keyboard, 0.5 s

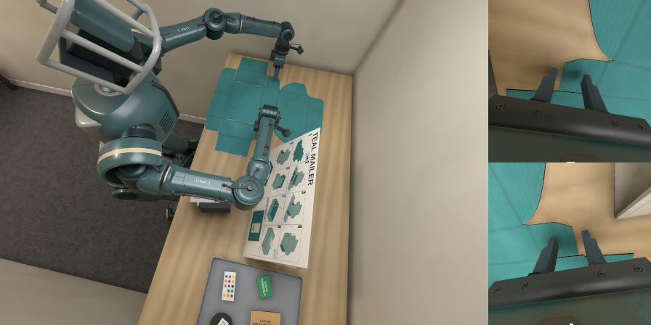R 119 854 495, 2 99 13, -21 14 -97, 40. L 196 847 853, -3 99 -13, -20 -14 -97, 40. Base. Camera 1655, 4 92 40, 100 -4 0

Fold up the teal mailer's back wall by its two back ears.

R> d1 f12 w3 L> a1 f12 s3
